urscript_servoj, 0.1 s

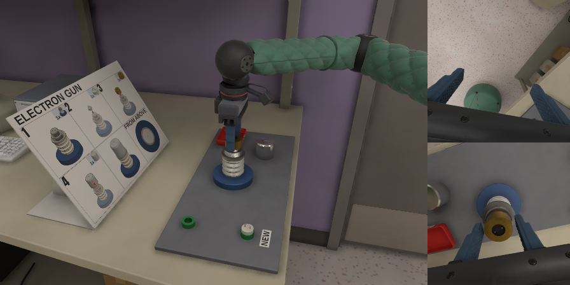R joints -39 86 47 126 91 -98 -124, 526 -550 129, 0 0 -100, 39 92 0, 52. L joints 90 13 -62 70 80 -116 55, 903 -24 314, 0 0 -100, 0 -100 0, 110. Torso joints 499. Camera 647 201 557, -8 -87 -49, -99 10 -2
servoj([-0.6860, 1.4990, 0.8189, 2.1940, 1.5949, -1.7077, -2.1685]) # right
rq_move(134) # right
servoj([1.5728, 0.2239, -1.0889, 1.2270, 1.3930, -2.0186, 0.9623]) # left
rq_move(0) # left
set_torso([0.499])

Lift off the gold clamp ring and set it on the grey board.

servoj([-0.6643, 1.4964, 0.7991, 2.1927, 1.5957, -1.7107, -1.6903]) # right
